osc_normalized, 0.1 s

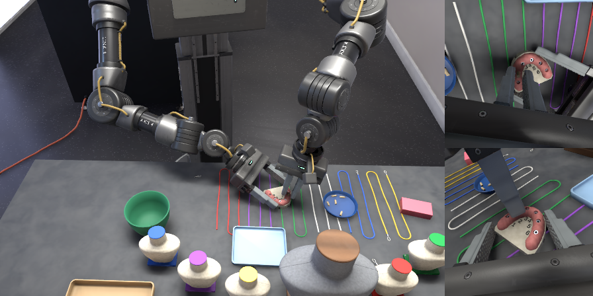R 616 98 18, 59 69 -43, 76 -65 0, 73. L 632 119 40, 1 -20 -98, -48 -86 17, 13. Camera 1187 -133 759, -71 11 -69, 17 99 -2

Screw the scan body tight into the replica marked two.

[0.000, 0.000, 0.000, 0.000, 0.000, 0.000, -0.11, 0.002, -0.004, -0.001, -0.007, 0.063, 0.311, 0.77]
